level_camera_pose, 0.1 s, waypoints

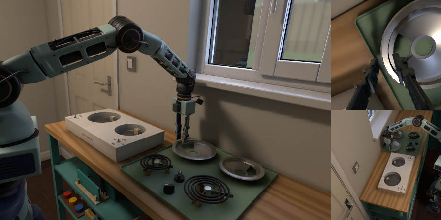R 92 417 939, 0 100 0, 59 0 -81, 32. Base. Camera 470, 1 30 96, 100 -4 0
R523604485500600500559500419032 B500500500

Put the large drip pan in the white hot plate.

R523605485500600500559500419032 B501500500
